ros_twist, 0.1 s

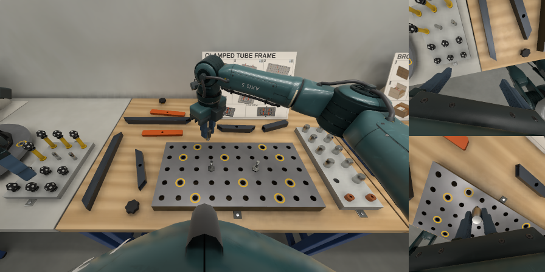R 504 -11 978, 0 1 -100, 70 -72 -1, 23. L 320 432 1054, 0 0 -100, -44 -90 0, 110. Base. Head 0 45. Camera 111 0 1352, 71 0 -71, 0 -100 0

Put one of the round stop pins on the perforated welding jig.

right_twist: {linear: {x: 0.022, y: 0.092, z: -0.113}, angular: {x: 0.00, y: 0.00, z: 0.00}}
right_gripper: {position: 0.001}
left_twist: {linear: {x: 0.000, y: 0.000, z: 0.000}, angular: {x: 0.00, y: 0.00, z: 0.00}}
left_gripper: {position: 0.110}
cmd_vel: {linear: {x: 0.000, y: 0.000}, angular: {z: 0.00}}
head: {pan: 0.00, tilt: 0.00}
